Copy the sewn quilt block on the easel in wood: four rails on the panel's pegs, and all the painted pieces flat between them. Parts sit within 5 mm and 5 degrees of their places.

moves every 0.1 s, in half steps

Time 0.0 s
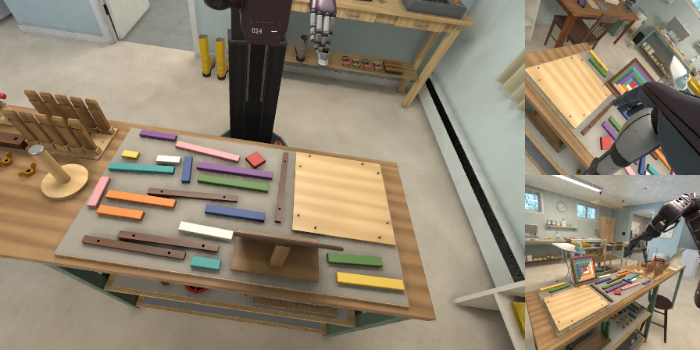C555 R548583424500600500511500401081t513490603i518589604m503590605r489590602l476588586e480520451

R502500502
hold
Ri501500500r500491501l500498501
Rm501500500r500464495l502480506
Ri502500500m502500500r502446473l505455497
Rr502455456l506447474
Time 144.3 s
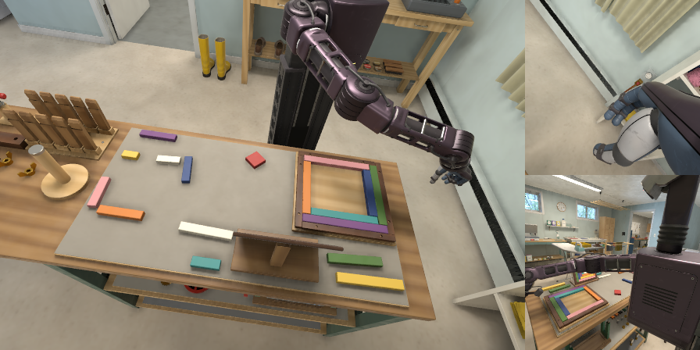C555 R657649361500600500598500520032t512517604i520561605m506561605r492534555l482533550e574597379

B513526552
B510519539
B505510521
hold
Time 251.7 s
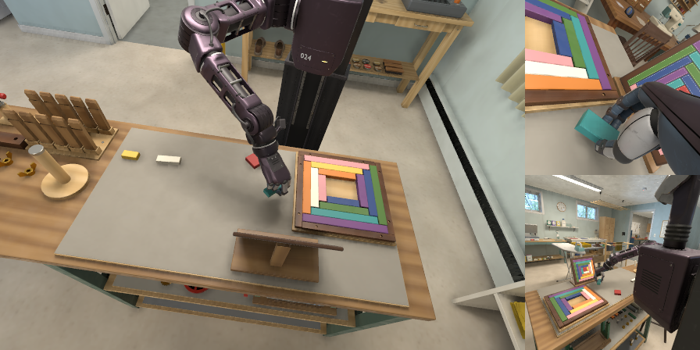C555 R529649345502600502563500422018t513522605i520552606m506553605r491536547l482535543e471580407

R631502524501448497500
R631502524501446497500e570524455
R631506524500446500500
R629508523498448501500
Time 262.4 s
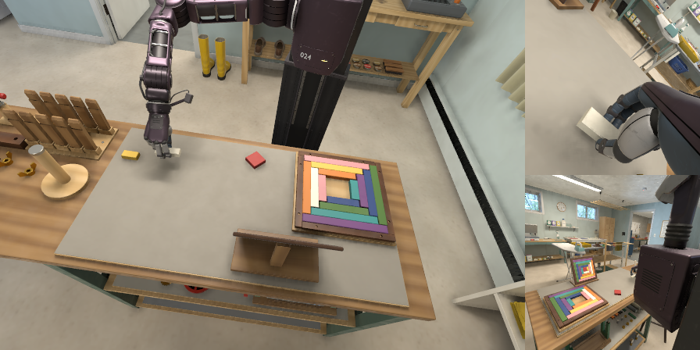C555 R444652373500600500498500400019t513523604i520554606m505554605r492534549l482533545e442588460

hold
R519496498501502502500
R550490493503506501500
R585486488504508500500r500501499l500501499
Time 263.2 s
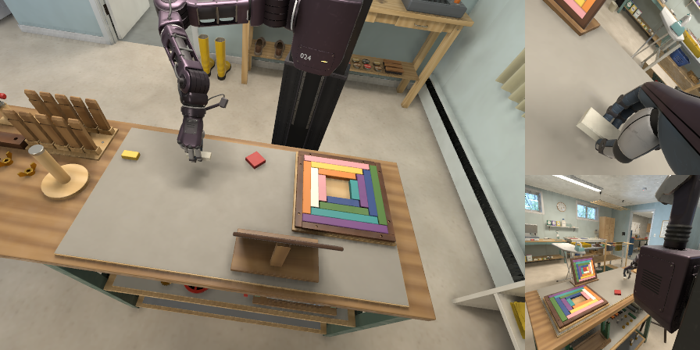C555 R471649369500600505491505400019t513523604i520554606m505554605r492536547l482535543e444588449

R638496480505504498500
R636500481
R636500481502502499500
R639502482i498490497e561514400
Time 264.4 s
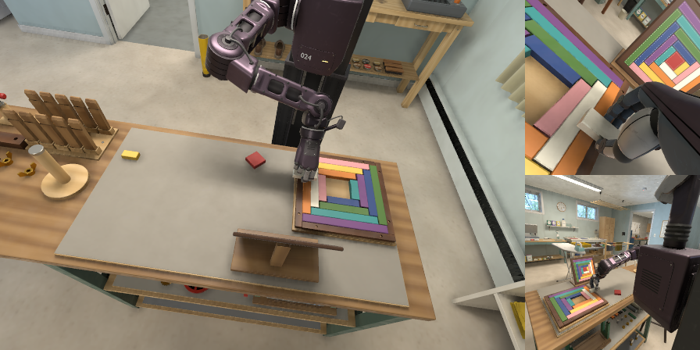C555 R551651358500600505491505401019t513523604i520554606m505554605r492536547l482535543e489589397

R627510491492500501500e631482461
R607512494494500501500e609498475
R581508494494500501500e578522489
R550506499e543542498
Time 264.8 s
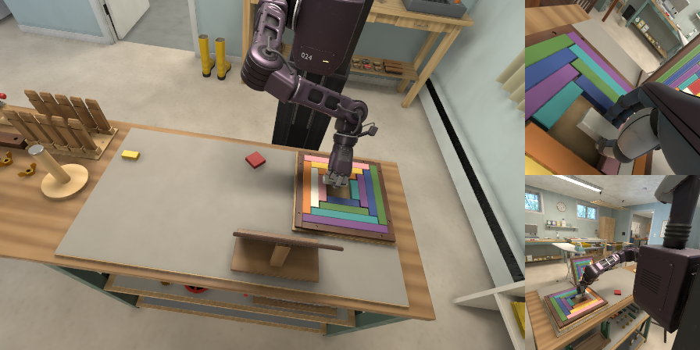C555 R573653356499600501491501400019t513523604i520554606m505554605r492536547l482535543e510591391

R522502499
Rt501517495m500492497
hold
hold
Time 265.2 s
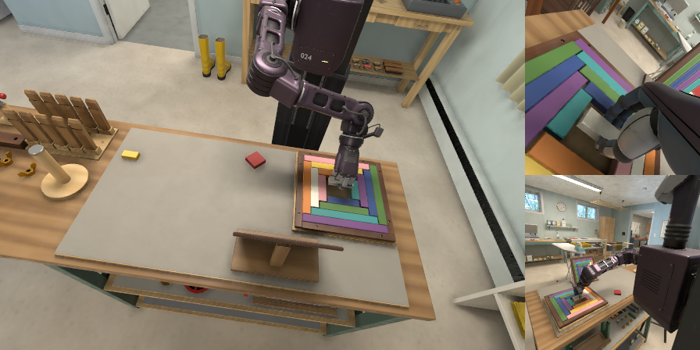C555 R576653356499600500491500400019t512523604i520554606m505554605r492536547l482535543e513593391

hold
hold
R496500502
hold
hold
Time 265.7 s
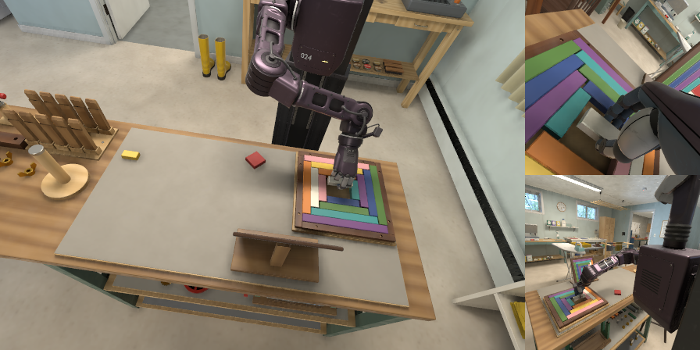C555 R575653356500600500491500400019t512523604i520554606m505554605r492536547l482535543e512593391

hold
R502504504499500498500
R502510505498502496500
R502518505e495526504
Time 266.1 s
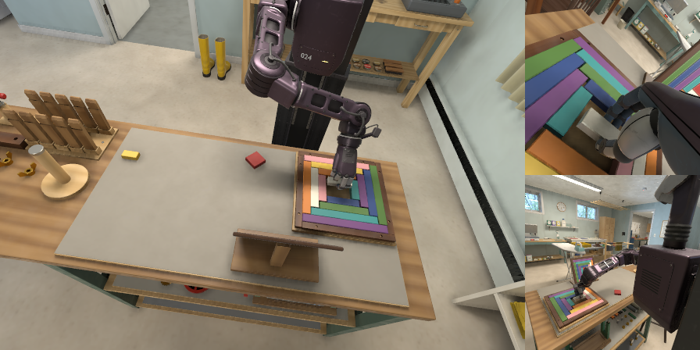C555 R575655356501600500490500400019t512523604i520554606m505554605r492536547l482535543e512594392

R502524504e496534506
R501524502
R502518499t501513496i499493498m500494498
R503510501t500505499i500497499m500498499
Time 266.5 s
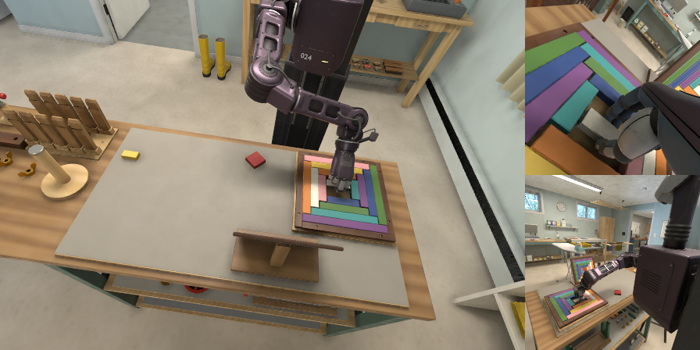C555 R575659356501600500490500401019t512523604i520554606m505554605r492536547l482535543e512599392

Rt500499500i500501500m500501500
R501500502t500497500i500503500m500503500
Rt500495500i500505500m500505500
Rt500494500i500508500m500507500r500500501l500499503
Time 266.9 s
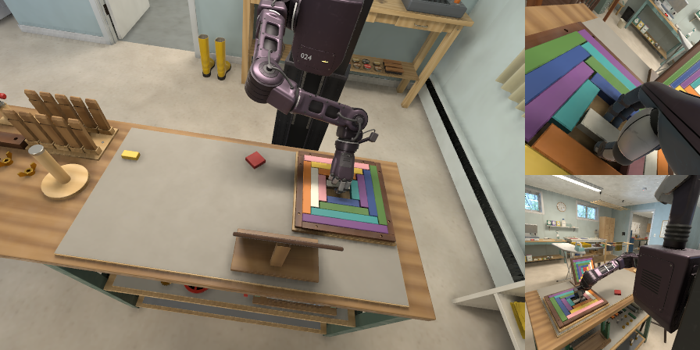C555 R575659356501600500490500400027t512519604i520558606m505558605r492536547l482535543e512600392

Rt500497500i500505500m500505500r500499505l500499502
Rm500502500r500500504l501498505
R501498502502500499500r500499503l500499502
R500496500515500500500r500500502l501498503
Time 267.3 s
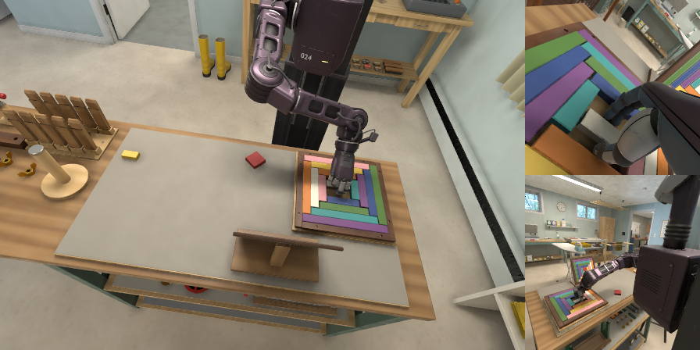C555 R575659356501600501490501400032t512517604i520562606m505562605r492535552l482533547e512600392

R499494498530500499500l501499502
R500492500540500497500r500500502l501499502
R502492504540500497500
R501492513532500499500r500500502l500500501
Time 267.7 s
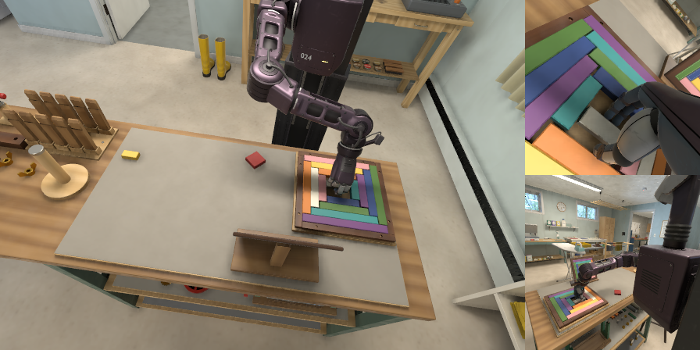C555 R575658357503596526490527404032t512517604i520562606m505561605r492535554l482532549e512599392

R502496519523500498500
R502498523513500499500
R502500523r500499501l500501501e497494499
R503498516
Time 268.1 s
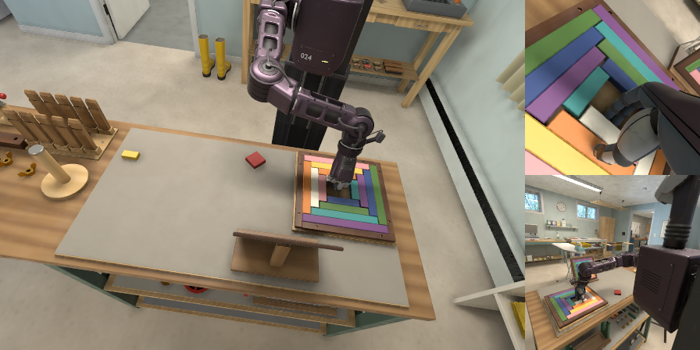C555 R576657361503594534490534406033t512517604i520562606m505561605r492534555l482533550e513598392

R502500510
hold
hold
Ri500498499
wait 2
R502498499i500498500m500498500
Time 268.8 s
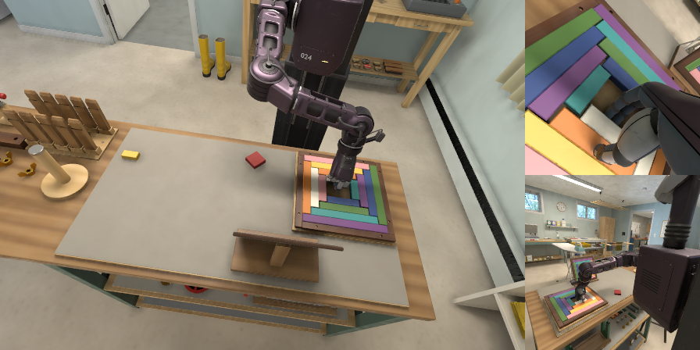C555 R576657362503594534490534406033t512517604i520562605m505563605r492534555l482533550e512598392

R501496493i500497500
R501488493494500501500m500498499
R501478497486500502500i500499500
R500464504473500503500i500501500m500501500e493462494
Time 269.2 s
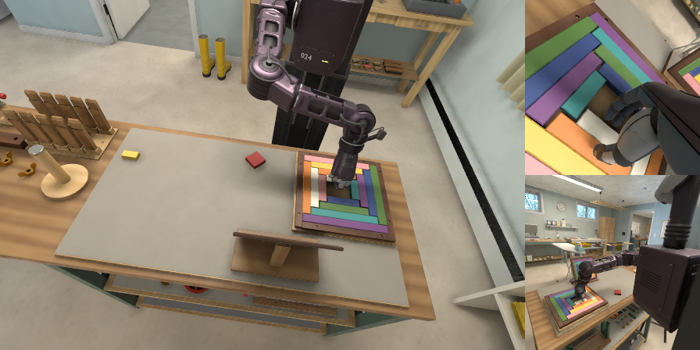C555 R576654361502596528490528405031t512517604i520560605m505560605r492534555l482533550e512597392

R495456509464500503500t501501500m500501500e490442493
R472466510473500503500e469450499
R441482511486500502500e442468507
R404492510
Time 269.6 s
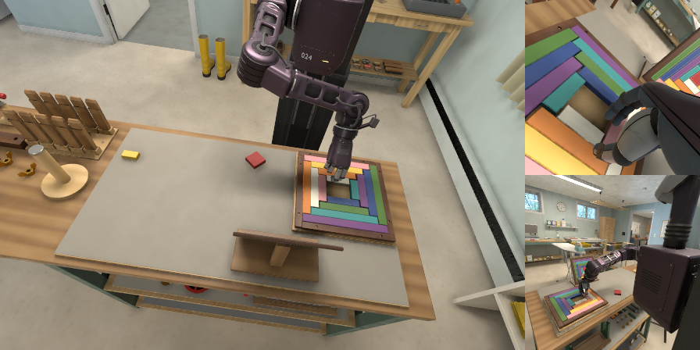C555 R568649362501599512490512401031t513517604i520561605m505561605r492534555l482533550e506588392

R380496512496500500500
R370496512496500500500
R368498513496500502500
R370500514496500502500
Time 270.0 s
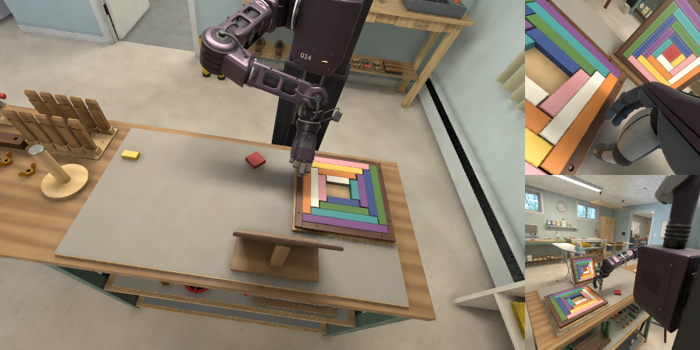C555 R542648364501600509490509401031t513517604i520561605m505561605r492534555l482533550e483586399

R372500513496500502500
R370502512496502502500
R370502512496502502500
R372504513495500502500
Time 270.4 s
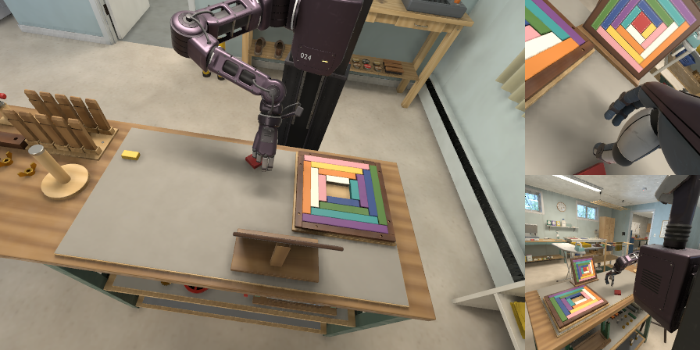C555 R516649366501600506489506401031t513517604i520561605m505561605r492534555l482533550e462586415

R372502513495500502500
R370502512
R372504513496500500500
R372504513496500500500
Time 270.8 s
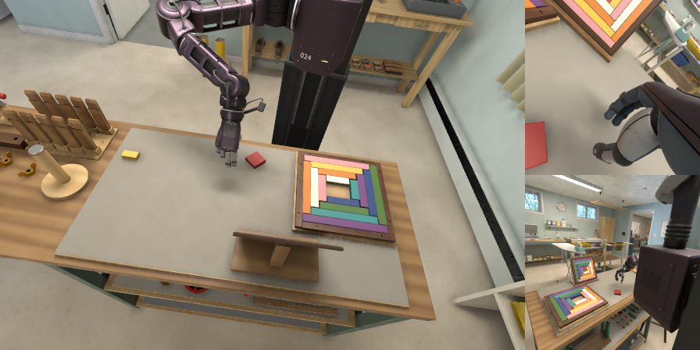C555 R490650369500600503490503401031t513517604i520561605m505561605r492534555l482533550e449586435

R370504512494500501500
R372502512
R372504512496500502500
R372504512
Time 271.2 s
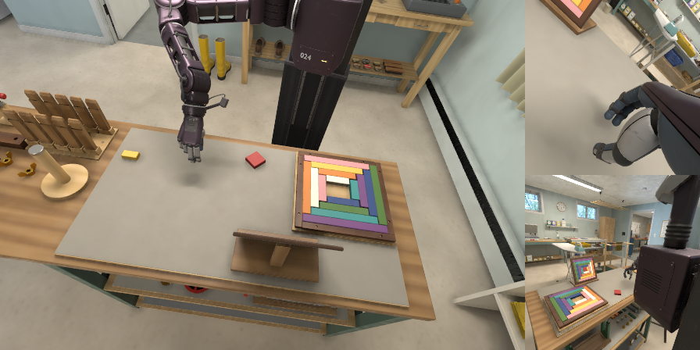C555 R464651371500600500490500401031t513517604i520561605m505561605r492534555l482533550e443586452

R372504512
R374504513
R378504511
R384506510
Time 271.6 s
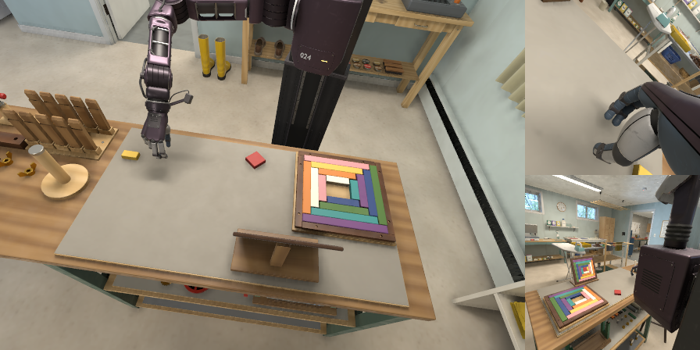C555 R439652373500600500489500401031t513517604i520561605m505561605r492534555l482533550e442586459

R389508511
R393510511e501488478
R398508508
R417504505499502503500
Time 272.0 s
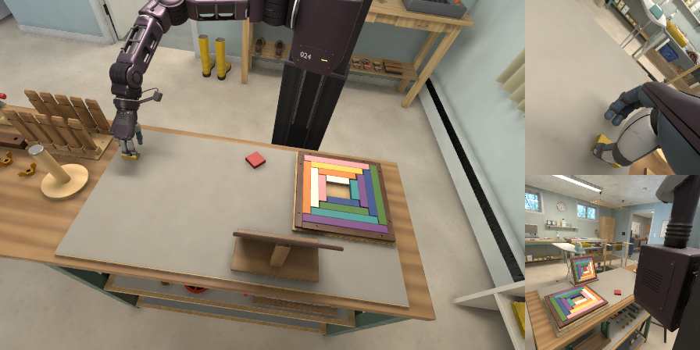C555 R418654375500600500489500401031t513517604i520561605m505561605r492534555l482533550e442585456

R442508507
R469504505
hold
hold
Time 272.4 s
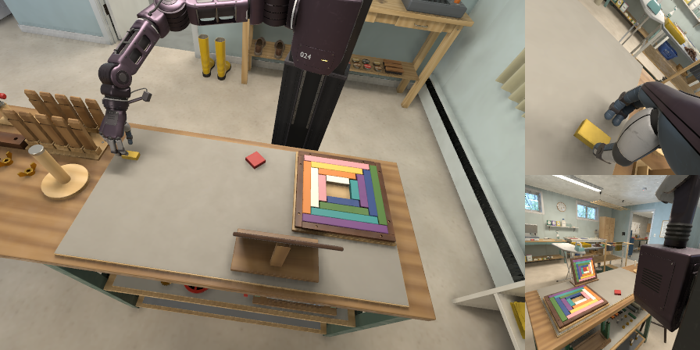C555 R412655376500600500489500401031t513517604i520561605m505561605r492534555l482533550e443588454

hold
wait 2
R504496500
hold
hold
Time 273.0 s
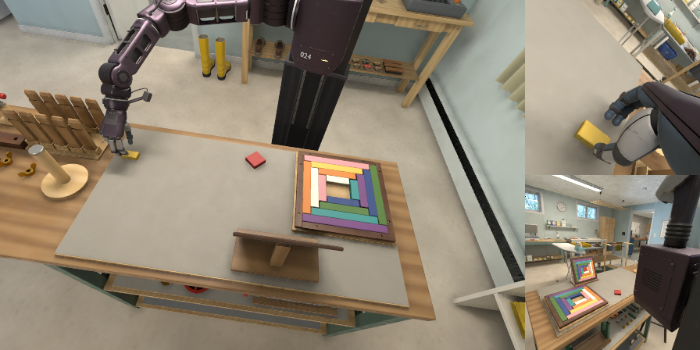C555 R412654376500600500489500401031t513517604i520561605m505561605r492534555l482533550e443588454

hold
R502514499500498500500e501518497
R502528499
R502536499
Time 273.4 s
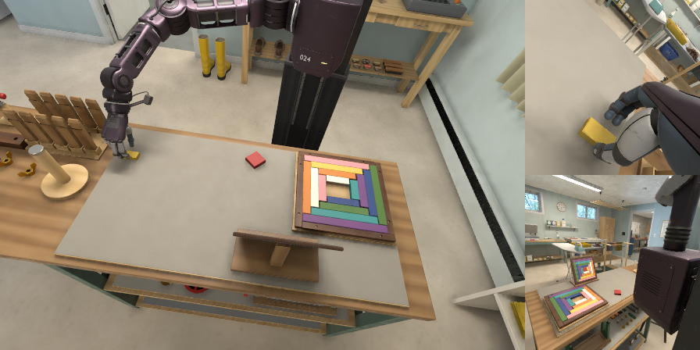C555 R412658376500600500489500401031t513517604i520561605m505561605r492534555l482533550e443590453

R502526499
R504520500
R503512501
hold
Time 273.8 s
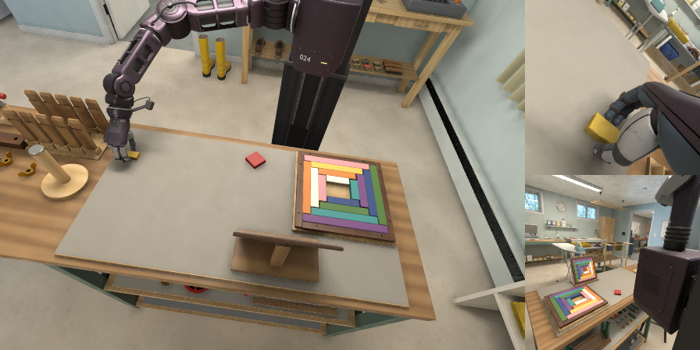C555 R412662375500600500490500401031t513517604i520561605m505561605r492534555l482533550e444593452

hold
hold
Rt500505500i500496500m500496500
hold
Ri500496500m500496500
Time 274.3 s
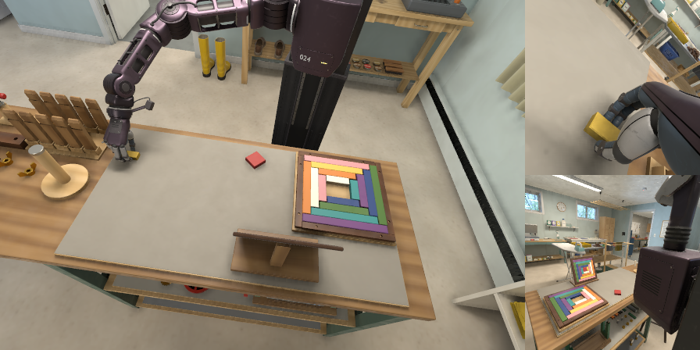C555 R412662375500600500490500401024t513521604i520558605m505558605r492534555l482533550e444593452

Rt500504500i500496500m500496500
Rt500504500i500496500m500496500
Rt500499500i500495500m500496500
Rt500504499i500499500m500499500
Rt501511497i499496499m500497499r500500498l500500498
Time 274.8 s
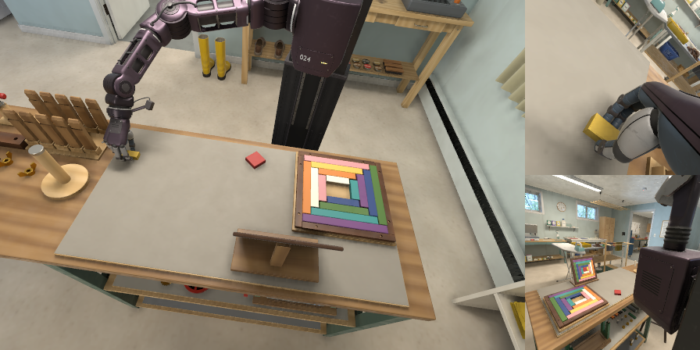C555 R412662375500600500490500401022t513521605i520555606m505555605r492534555l482533550e444593452

Rt502520494i499494498m500495497
Ri499493497m500493497r500500497
R502492499t501518494i499490497m499491496l501500498
R502478499t501517495r500500498
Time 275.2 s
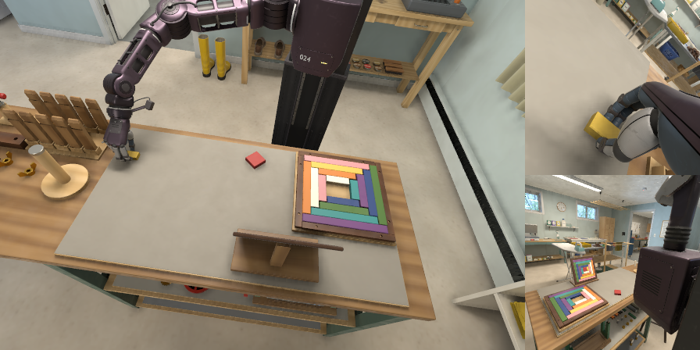C555 R412662375500600500490500401019t513524604i520556605m506556605r492534553l482533548e444593452

R506458499m499491497r500500498l501500498
R513444501r500500498l500500498
R513450501
R509472500r500500498l500500498
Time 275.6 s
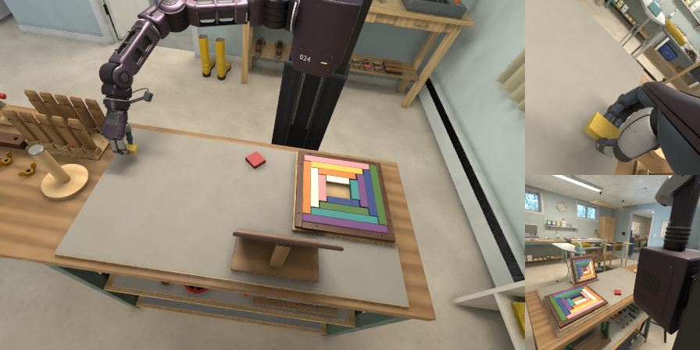C555 R413653375499600500489500401019t513524604i520555605m505555605r492533551l482533546e443588455

hold
hold
Rr500501498l500501499
R509496500499498498500
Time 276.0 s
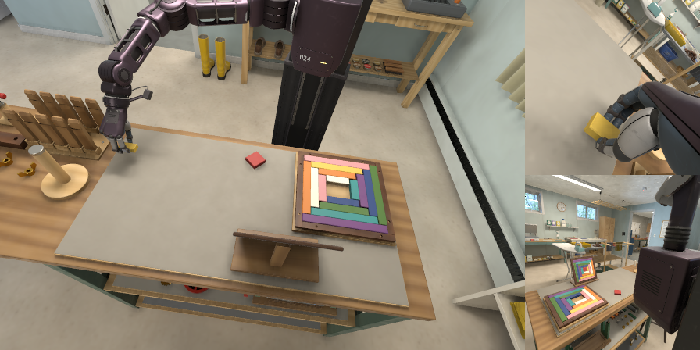C555 R413652375500600500490500401019t513524604i520555605m505555605r492534548l482534544e443588455

R533492496499490498500
R566488490500482500500
R601484485500472500500r499501499l500501499e497480512
R624484484500466500500
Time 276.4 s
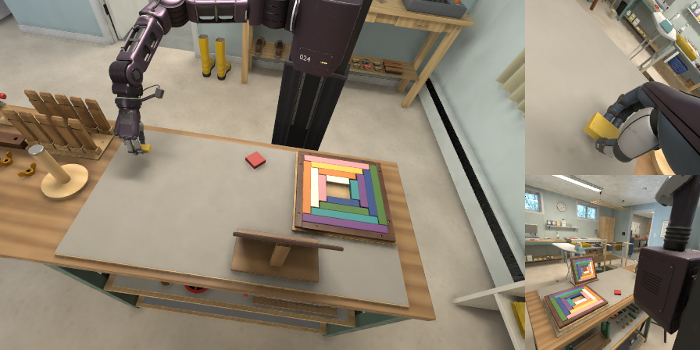C555 R427650373500600500504500400019t513524604i520555605m505555605r492535547l482535543e442586457

R637488482500462500500
R639492482500462500500
R638494480499462498500
R642496480499460498500
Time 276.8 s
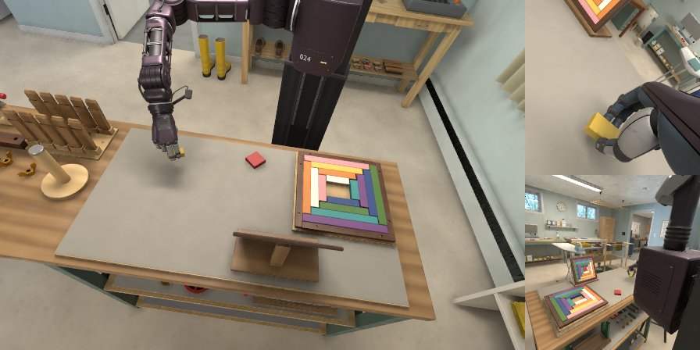C555 R454649369500600499529499404019t513524604i520555605m505555605r491535547l482535543e443584455

R640498481500460500500
R640498481500460500500
R638498480499462498500
R639500482499462498500
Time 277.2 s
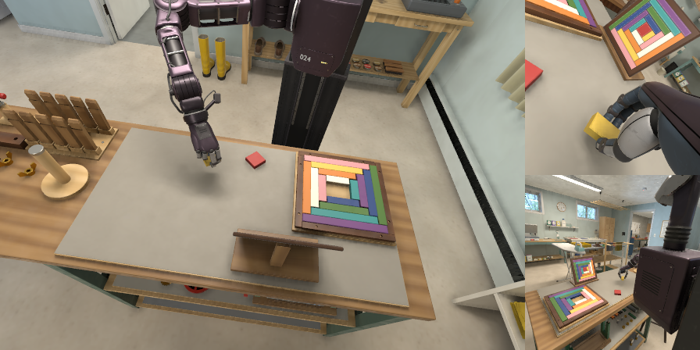C555 R481649365500600499554499416019t513524604i520555605m505555605r491535547l482535543e445585445

R639500482500462500500
R639500482500462500500
R636500481500462500500
R636500481499462498500
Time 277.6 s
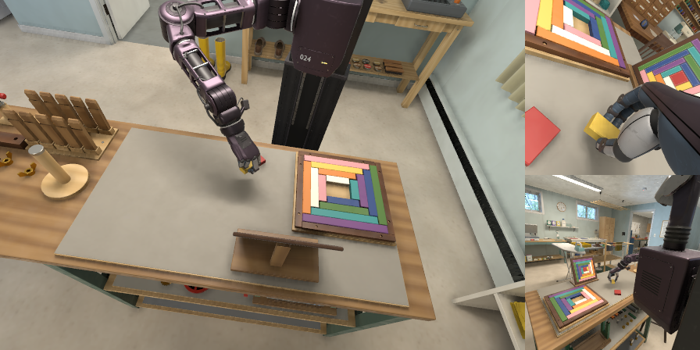C555 R508649361500600500574500433019t513524604i520555605m505555605r491535547l482535543e452586429

R639500482499462498500
R637502482500462500500
R639502482500462500500e584478408
R639504482500462500500e596480411
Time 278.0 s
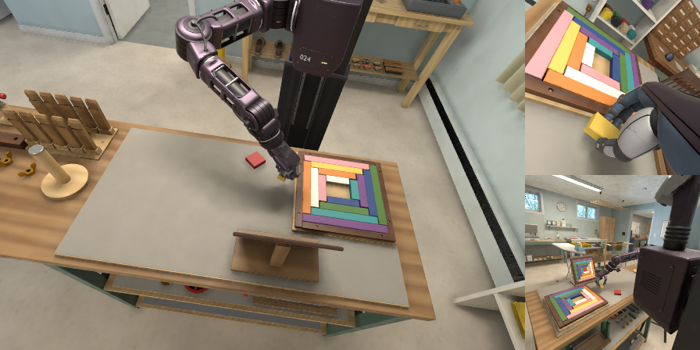C555 R535649357500600500589500454019t513524604i520555605m505555605r491535547l482535543e465587412

R638504480500462500500e601504422
R637508482499462498500e602534434
R628510482499464498500e606536444
R616512485497468499500
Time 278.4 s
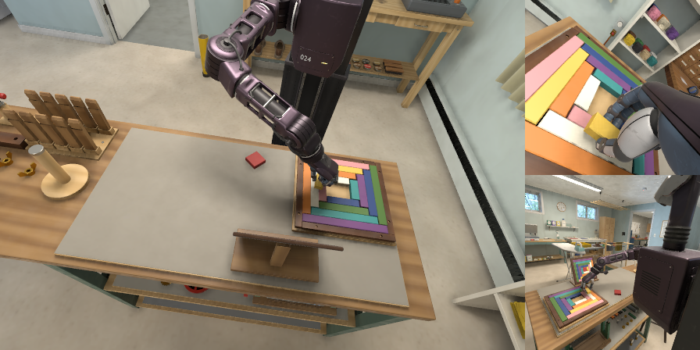C555 R561651353501600500598499478019t513524604i520555605m505555605r491535547l482535543e486590398

R594512489498474501500
R569510493498482501500
R536506497500490500500
hold
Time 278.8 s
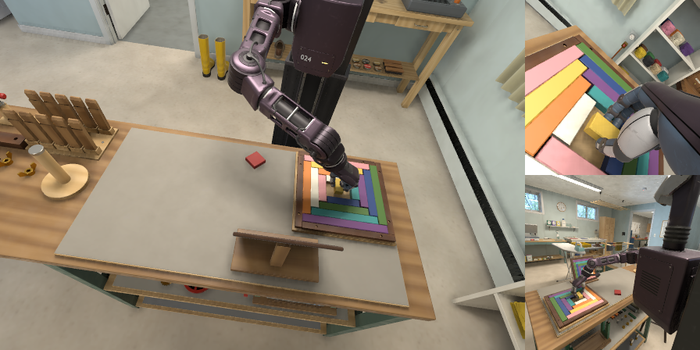C555 R573653352500600500599500489019t513524604i520555605m505555605r491535547l482535543e500595394

R501498502
hold
hold
R500504500498502501500
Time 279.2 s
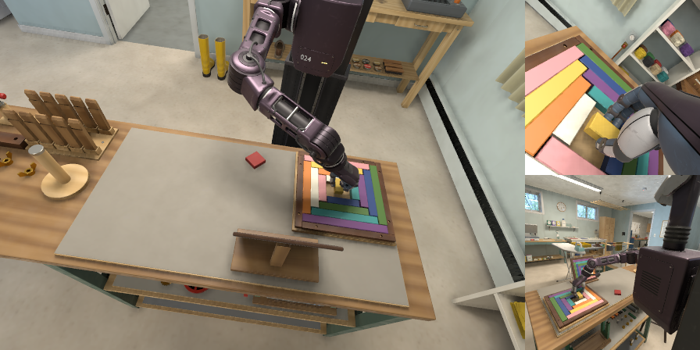C555 R573653352501600500599499489019t513524604i520555605m505555605r491535547l482535543e500595394

R497512499
R498520501
R500524500
R503524501
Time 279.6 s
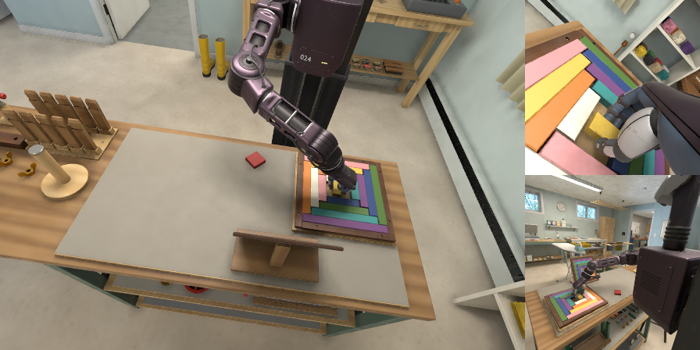C555 R572657352500600500599500489019t513524604i520555605m505555605r491535547l482535543e500597394

R501518502t501513496i499493498m500494498r500501500
R501510502t500505499i500498499m500498499
R501502502500502500500t500499500i500501500m500501500r500499500
Rt500497500i500503500m500503500r500499500
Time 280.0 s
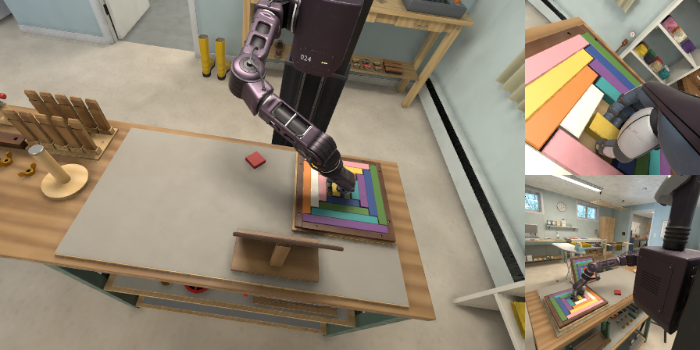C555 R572659352500600500599499488022t513522605i520556605m505556605r492535547l482535543e500599394

Rt500495500i500505500m500505500
Rt500494500i500506500m500506500r500500503l500498502
Rt500496500i500504500m500503500r500499503l500498504
Rr500499506l500499503
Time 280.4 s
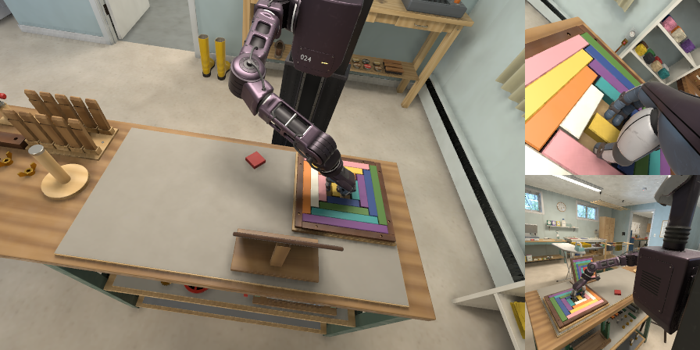C555 R572659352500600500599499488031t513518604i520562605m505562605r492534550l482533545e500599394

R501498502500500504500l500500502
R503496501501498517500l500500501
R504494500503498531500r500500502l500500501e543474487
R504492500505498540500r500500502l500500501e555482486
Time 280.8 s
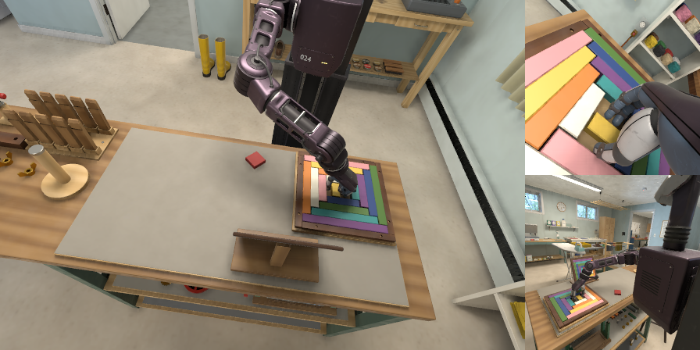C555 R572658352487599501598513489031t513518604i520562605m505561605r492533554l481533547e504596393

R501492502505498540500l501500501e551494492
R490494502504500533500l501500501e539496494
R484496503502500523500l500500501e517498499
R480498505501500513500l500500501e496504502
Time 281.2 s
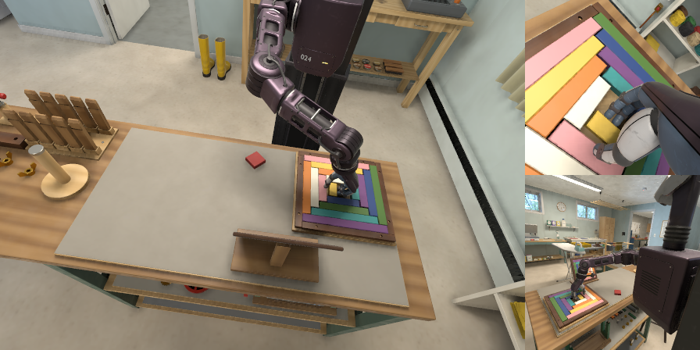C555 R569657352467594503594533490032t513517604i520562605m505561605r492534555l482533548e512595391

R483498506l500500501e487506501
R486500504l500500501e487506501
R492500501e490508502
Ri500499500e495508502
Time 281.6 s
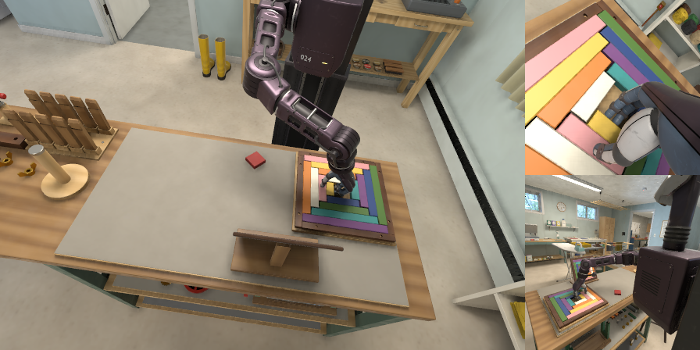C555 R567657352467594504594534490033t513517604i520563605m505563605r492534555l482533549e510596392

hold
Rl501500501
hold
Ri499498500m500498500
R501500502i499497500
R507498501
R509494500499500498500m500497500
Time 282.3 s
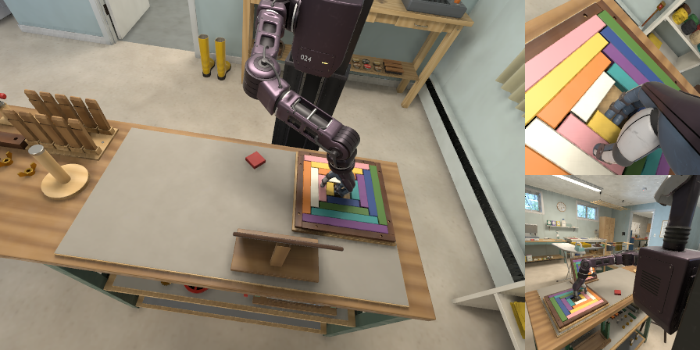C555 R567657352466594504594534490032t513517604i520562606m505562605r492534555l482533550e510597392

R507484501499500492500
R501472502498500481500i501500500m501500500
R496458502496500467500i501501500m500501500
R478458510496506467500t500489500i500512500m500513500
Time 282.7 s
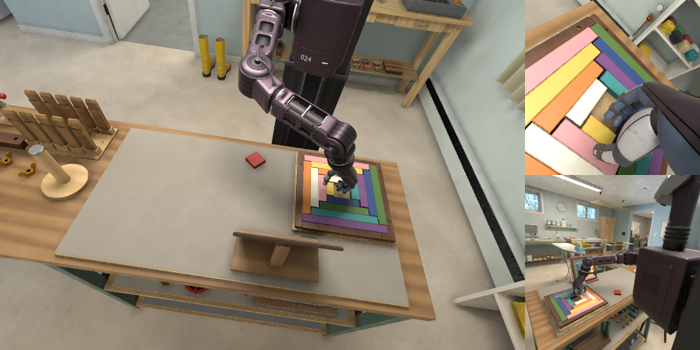C555 R568652352478598502597522490031t513517605i520560605m506561605r492534555l482533550e504597393

R453470521496516477500t500488500i500513500
R426488535498528486500t500490500
R400498547497536488500
R382504555497542488500e365498576
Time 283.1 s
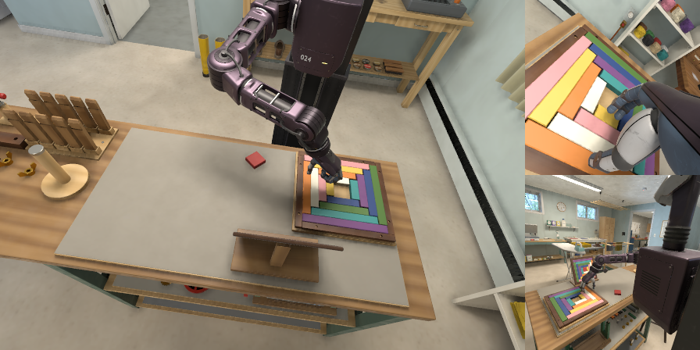C555 R555649358491600502596509473054t512506605i520573606m505573605r492534555l482533550e483598401

R379506559497544488500
R381508558496546491500
R382512560497546493500
R385514556498544495500
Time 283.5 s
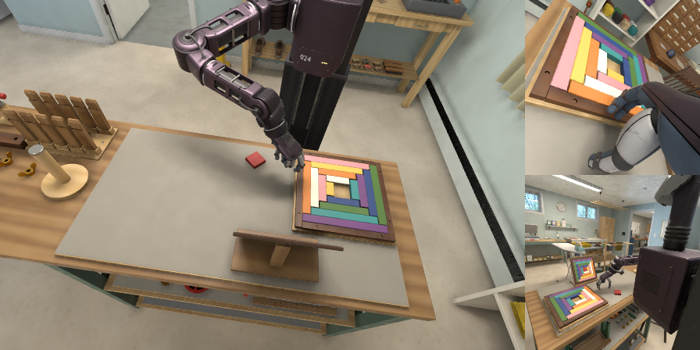C555 R531650369499600500583501445055t512506605i520573605m505573605r492534555l482533550e459598421

R394516552499540498500
R410518545500534500500
R433518532501526502500
R459514521501516502500
